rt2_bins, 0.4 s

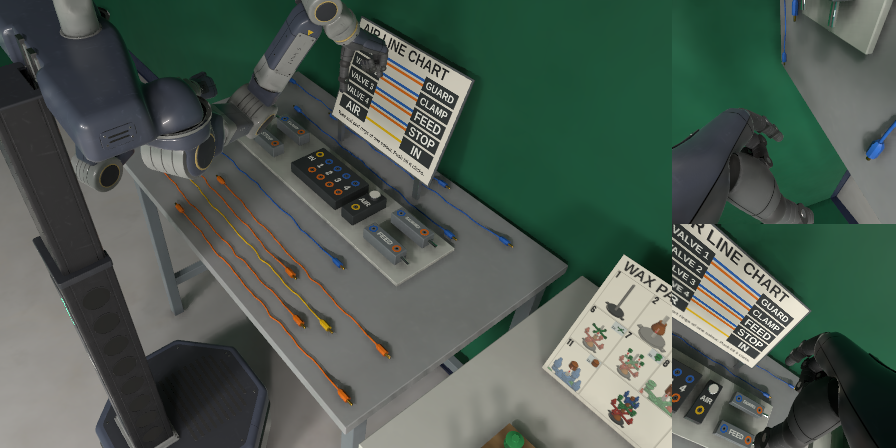R 537 -157 1293, 1 -4 -100, 100 -2 1, 58, tips 15 -3 125, 15 96 125, 6 43 74, -10 40 66, -22 39 60. L 419 465 978, 0 82 -57, -100 1 0, 58, tips 15 3 125, 16 -95 125, 6 -43 74, -10 -40 66, -22 -39 60. Base. Camera -221 -1030 1980, 45 56 -70, 79 -61 1

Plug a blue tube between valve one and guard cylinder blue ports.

0 116 121 89 80 117 115 173 128 143 128 128 113 128 128 128 128 128 128 128 128 128 128 128 128 119 128 128 128 174 128 113 128 128 143 128 128 128 128 128 128 128 128 128 128 128 128 128
